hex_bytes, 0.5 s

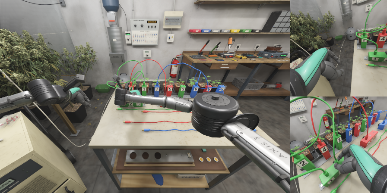R -94 377 520, -37 72 59, 85 1 53, 2, tips 15 35 124, 16 59 125, 6 45 62, -10 43 56, -22 42 50. L -299 321 395, 24 93 29, 52 13 -84, 13, tips 15 -27 124, 15 -66 125, 6 -43 74, -10 -40 66, -21 -39 60. Base. Head 0 28. Camera 450, 0 58 81, 100 0 0

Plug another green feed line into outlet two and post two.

7F27F6818800800800FFF82B8FC766837704769800800800800800800800800800800800800800800800DDA800800800800800800800800800800800800800800800800800800800800
